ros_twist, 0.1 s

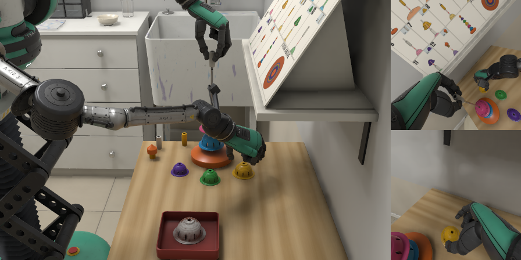R 679 -75 57, 1 43 -90, 100 -1 0, 39, tips 15 10 124, 15 84 125, 6 44 74, -10 40 66, -22 39 60. L 588 7 309, 1 0 -100, -96 27 -1, 8, tips 15 -34 124, 24 -57 126, 7 -58 125, -10 -43 56, -22 -42 51. Base. Camera 590 -1102 653, -4 89 -45, 100 4 -1

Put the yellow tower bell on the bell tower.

right_twist: {linear: {x: 0.001, y: 0.000, z: -0.028}, angular: {x: 0.00, y: 0.00, z: 0.00}}
right_gripper: {position: 0.039}
right_thumb: {thumb_x: 0.000, thumb_y: 0.000, thumb_z: 0.000}
right_index: {index_x: 0.000, index_y: 0.000, index_z: 0.000}
right_middle: {middle_x: 0.000, middle_y: 0.000, middle_z: 0.000}
right_ring: {ring_x: 0.000, ring_y: 0.000, ring_z: 0.000}
right_little: {little_x: 0.000, little_y: 0.000, little_z: 0.000}
left_twist: {linear: {x: 0.001, y: 0.000, z: -0.038}, angular: {x: 0.00, y: 0.00, z: 0.00}}
left_gripper: {position: 0.000}
left_thumb: {thumb_x: 0.000, thumb_y: 0.000, thumb_z: 0.000}
left_index: {index_x: 0.000, index_y: 0.000, index_z: 0.000}
left_middle: {middle_x: 0.000, middle_y: 0.000, middle_z: 0.000}
left_ring: {ring_x: 0.000, ring_y: 0.000, ring_z: 0.000}
left_little: {little_x: 0.000, little_y: 0.000, little_z: 0.000}
cmd_vel: {linear: {x: 0.000, y: 0.000}, angular: {z: 0.00}}
